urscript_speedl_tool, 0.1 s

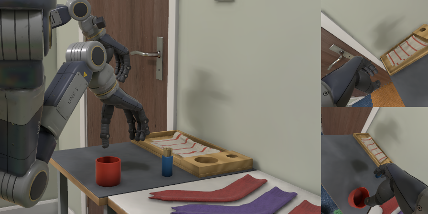R -93 309 1205, 1 100 0, 66 -1 75, 80, tips 15 -1 124, 21 94 125, 4 95 125, -13 94 122, -28 96 107. L -131 207 1548, 0 100 0, -87 0 -49, 20, tips 15 -29 124, 21 -64 126, 4 -64 126, -13 -65 122, -27 -67 109. Base. Camera 413, 0 19 98, 100 -1 0

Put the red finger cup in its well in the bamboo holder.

speedl(in_tool([0.015, -0.102, 0.039, 0.02, 0.05, -0.01]), a=5) # right
rq_move(41) # right
set_thumb([0.000, 0.000, 0.000]) # right
set_index([0.000, 0.000, 0.000]) # right
set_middle([0.000, 0.000, 0.000]) # right
set_ring([0.000, 0.000, 0.000]) # right
set_little([0.000, 0.000, 0.000]) # right
speedl(in_tool([0.000, 0.000, 0.000, 0.00, 0.00, 0.00]), a=5) # left
rq_move(201) # left
set_thumb([0.000, 0.000, 0.000]) # left
set_index([0.000, 0.000, 0.000]) # left
set_middle([0.000, 0.000, 0.000]) # left
set_ring([0.000, 0.000, 0.000]) # left
set_little([0.000, 0.000, 0.000]) # left
set_base([0.000, 0.000, 0.00])
